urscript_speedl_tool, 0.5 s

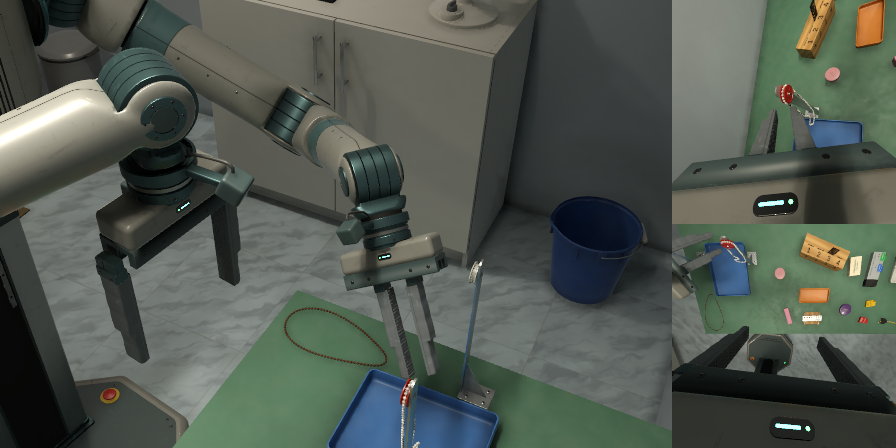R -164 608 584, 0 100 0, -59 0 -81, 128. L 106 803 666, 24 75 -62, -88 43 18, 24. Camera 1083, 0 64 77, 100 0 0

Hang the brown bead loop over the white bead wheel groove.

speedl(in_tool([0.000, 0.000, 0.000, 0.00, 0.00, 0.00]), a=5) # right
rq_move(0) # right
speedl(in_tool([-0.003, 0.012, -0.031, 0.00, 0.00, 0.00]), a=5) # left
rq_move(207) # left
